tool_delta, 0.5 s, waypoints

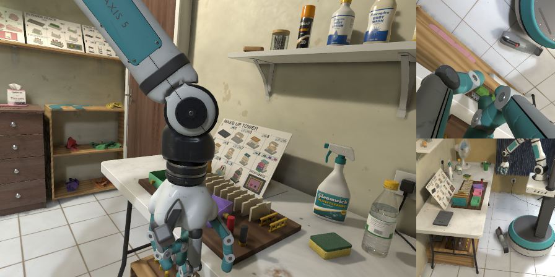R -20 283 339, 0 100 0, -48 0 88, 20, tips 0 -16 147, -20 7 93, 11 15 146, -11 15 146, -76 -25 147. Base. Camera 1153, 2 20 98, 100 -10 0

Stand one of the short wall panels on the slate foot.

R344592508500491486499t500500500i500500501m500500500r500500500l500500500 B500500500
